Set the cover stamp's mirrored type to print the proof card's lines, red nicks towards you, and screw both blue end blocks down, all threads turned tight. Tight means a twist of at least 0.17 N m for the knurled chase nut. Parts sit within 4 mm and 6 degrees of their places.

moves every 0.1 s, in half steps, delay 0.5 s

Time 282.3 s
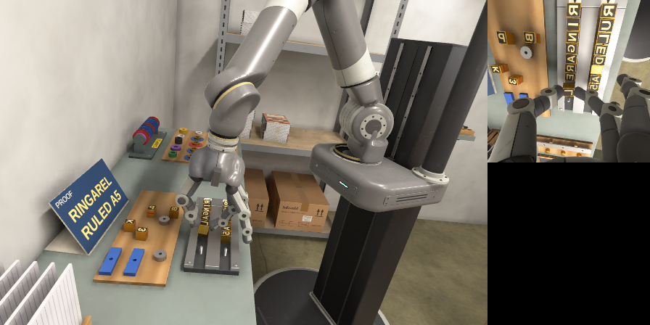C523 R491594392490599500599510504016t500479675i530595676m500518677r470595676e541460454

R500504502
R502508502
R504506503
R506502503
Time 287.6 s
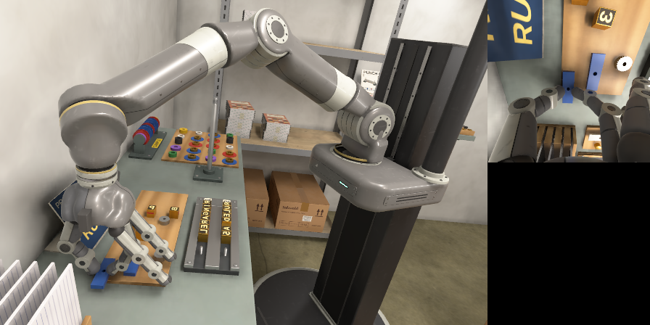C523 R448601360500600500600500505011t500481675i530616664m500515676r470614666e510499430

R501498480t500498501i500507495m500504501r500504497
R499500492500500498500t500498501r500504497
Ri500506495m500503501r500503497
Ri500505496m500502501
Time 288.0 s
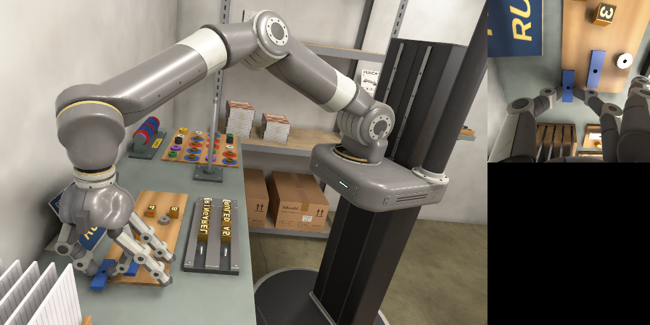C523 R448601359501600500600499505017t500478675i530615665m500518676r470618662e510500429

hold
Ri500501499r500504496
hold
R500500502
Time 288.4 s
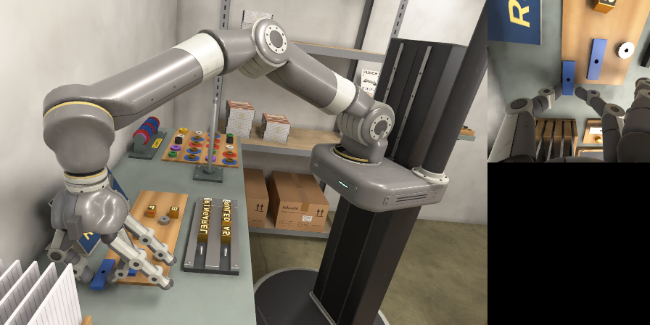C523 R448601355504600500600496505024t500475676i530620661m500522677r470623658e510504425

R498502502i500502498r500503497
R498506502r500503497
R498510502t500504500i500502498m500496500
R500510500t500505500m500495500
Rm500495500
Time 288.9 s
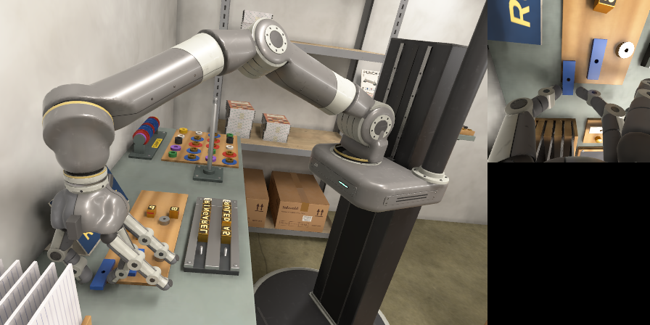C523 R448601356504600500600496505025t500475676i530623658m500524678r470621660e510504425

R502502500t500503499i500502498m500496499
Rt500507497i500499501m500489496r500501499
Rt500511496i500495504m500483493r500496503
Ri500492506r500493505
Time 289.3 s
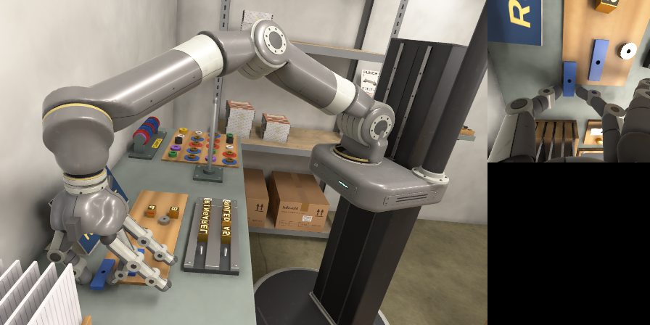C523 R448602356504600500600496505024t500475676i530623659m500523678r470621661e510504425

R500498500t500512496i500491507m500483493r500493505
R500492500i500492506r500496503
R500472500i500492505
R504454503t500511496i500495503r500501499
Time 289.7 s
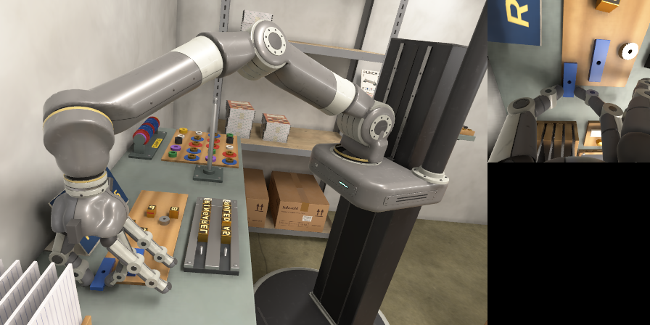C523 R448603356504600500600496505018t500478676i530621660m500519678r470620661e510504425

R521450509i500496502
R542462517498498502500i500494503m500483494e516442541
R563478524495498503500
R578492530495500505500i500494503
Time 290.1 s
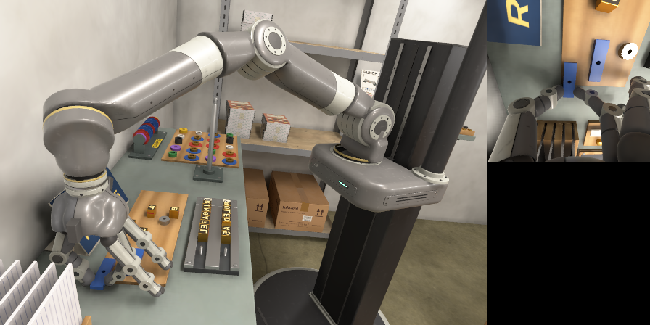C523 R448602356504600500600496505016t500479675i530612667m500519677r470607671e510504425

R592498534493500505500i500494503m500484494r500504497
R599498538493500503500t500510496
R603500540493498503500i500496502m500485494
R603500540493498503500t500509497i500497501
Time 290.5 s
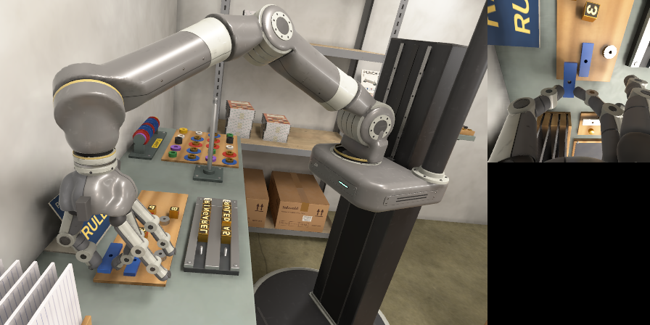C523 R453593358503600499600497506016t500479675i530604672m500519678r470604673e513495430

R603500540495500503500
R603500540495500503500
R590506534495498503500
R567512526496498501500
